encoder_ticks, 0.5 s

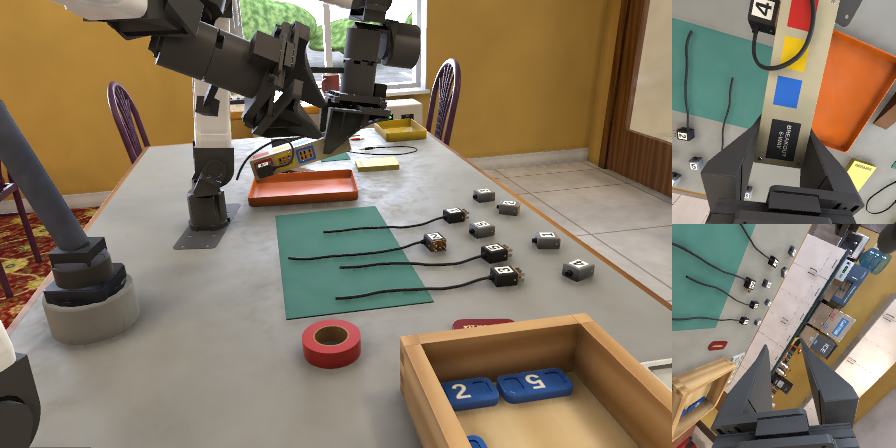R joints 75 3 104 22 136 83, 270 115 213, 84 33 -43, 10 69 72, 42. L joints -18 6 102 83 87 -5, 261 362 117, -16 -11 -98, -24 97 -7, 52. Camera 332 -541 342, -6 92 -38, 100 4 -5
2897,2077,3233,2293,3598,2988,42,1839,2119,3206,2992,3038,1991,52

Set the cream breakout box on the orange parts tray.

2897,2077,3233,2293,3598,2988,42,1816,2286,3150,3009,3135,1888,42
